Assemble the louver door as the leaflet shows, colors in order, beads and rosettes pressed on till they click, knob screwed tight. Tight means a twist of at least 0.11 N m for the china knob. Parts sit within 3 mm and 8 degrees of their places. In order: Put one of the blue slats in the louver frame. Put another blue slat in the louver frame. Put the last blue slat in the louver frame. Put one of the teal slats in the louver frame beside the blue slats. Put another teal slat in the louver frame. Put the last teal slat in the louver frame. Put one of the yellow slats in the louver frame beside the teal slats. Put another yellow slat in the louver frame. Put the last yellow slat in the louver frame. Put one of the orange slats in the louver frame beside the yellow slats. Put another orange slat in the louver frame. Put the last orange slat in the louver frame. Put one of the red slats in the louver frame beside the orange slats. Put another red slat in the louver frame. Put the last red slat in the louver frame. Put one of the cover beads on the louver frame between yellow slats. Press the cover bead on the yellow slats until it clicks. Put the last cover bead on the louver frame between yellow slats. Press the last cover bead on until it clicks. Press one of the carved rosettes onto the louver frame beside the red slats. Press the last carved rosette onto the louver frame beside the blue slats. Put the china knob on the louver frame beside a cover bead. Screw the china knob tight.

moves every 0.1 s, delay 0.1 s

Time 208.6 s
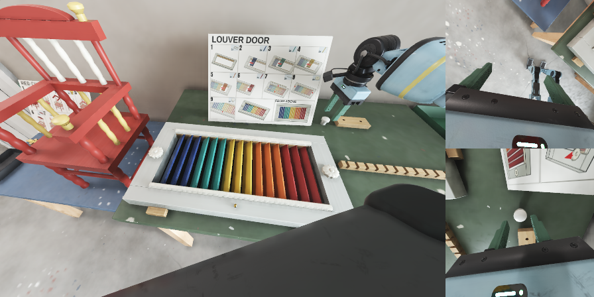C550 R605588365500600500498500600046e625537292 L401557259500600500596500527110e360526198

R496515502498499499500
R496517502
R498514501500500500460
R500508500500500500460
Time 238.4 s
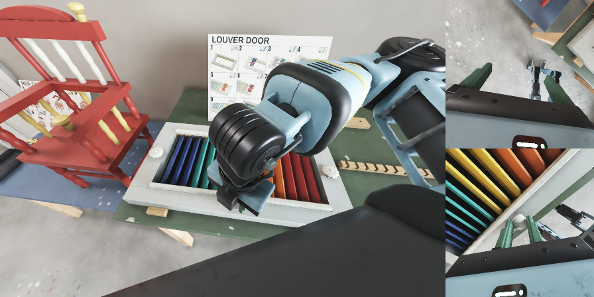C550 R508584280502600498575497433028e575526317 L401557259500600500596500527110e360526198

hold
R500499501500500499500
hold
R500499501500500499510
hold
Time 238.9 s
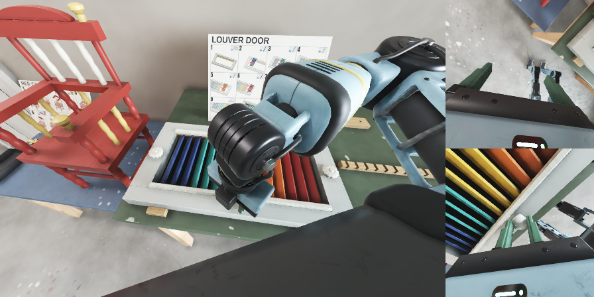C550 R508584280503600499573497432029e574526317 L401557259500600500596500527110e360526198

hold
hold
R500500500500499500500
R500500500500491500500
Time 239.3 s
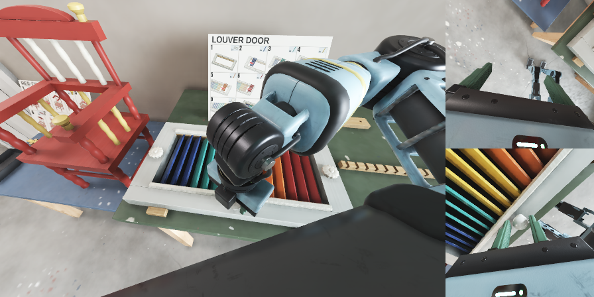C550 R508584280503600499574497433038e574526317 L401557259500600500596500527110e360526198

R500500499499480500500
R500501499499467500500e499501500
R500501500499456500500
R500500500499451500500
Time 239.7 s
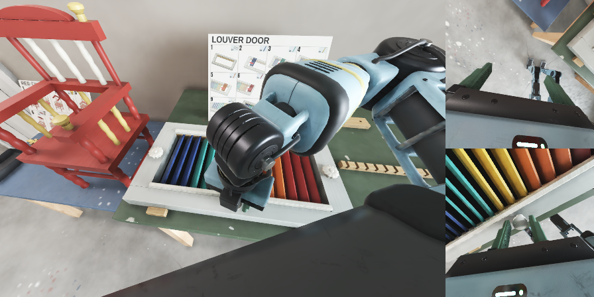C550 R508584280503600499597496474038e574527317 L401557259500600500596500527110e360526198

R500500500499450500500
R500500500499448500500
R500500500499449500500e501504501
R500500500499450501500
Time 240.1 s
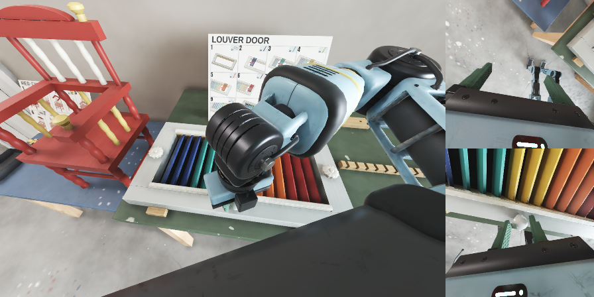C550 R508584280504600499591497541038e574529317 L401557259500600500596500527110e360526198

R500500500499449500500
R500500500499449500500e499503500
R500500500498449500500
R500500500498449500500
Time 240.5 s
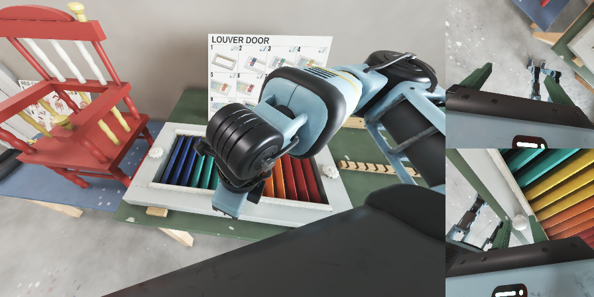C550 R508584280503600499528500596038e574532318 L401557259500600500596500527110e360526198

R500500500499449500500
R500500500499449501500e501503500
R500500500499449500500
R500500500499450500500
